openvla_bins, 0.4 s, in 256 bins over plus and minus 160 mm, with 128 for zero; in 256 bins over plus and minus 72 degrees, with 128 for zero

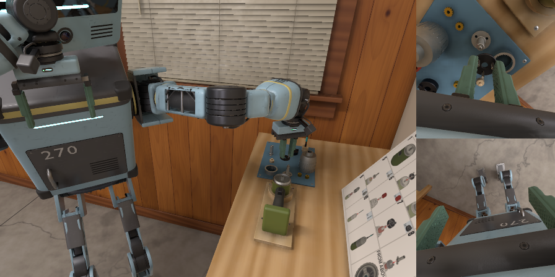R -314 -48 601, 1 88 48, -92 20 -35, 110. L 275 53 977, 1 88 48, -97 12 -19, 22. Base. Camera 615, -1 -88 -48

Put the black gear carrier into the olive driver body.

128 128 128 128 128 128 255 105 149 57 128 130 129 28 128 128 128
